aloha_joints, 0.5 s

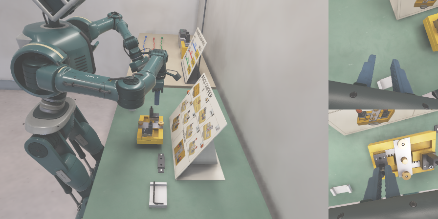R joints 85 17 -86 95 -93 94 76, 431 -13 163, -2 -1 -100, 2 -100 1, 8. L joints 101 71 -110 140 -115 61 45, 376 203 159, 41 -22 -89, -50 -87 -2, 29. Torso joints 422. Base. Camera 435 -957 705, 3 85 -53, 100 -1 5
[1.760, 1.244, -1.921, 2.448, -2.014, 1.068, 0.789, 0.26, 1.492, 0.294, -1.497, 1.654, -1.627, 1.642, 1.334, 0.08, 0.422, 0.000, 0.000, 0.000]

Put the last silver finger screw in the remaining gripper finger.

[1.760, 1.245, -1.921, 2.448, -2.014, 1.067, 0.788, 0.26, 1.418, 0.277, -1.551, 1.638, -1.711, 1.561, 1.345, 0.00, 0.422, 0.000, 0.000, 0.000]
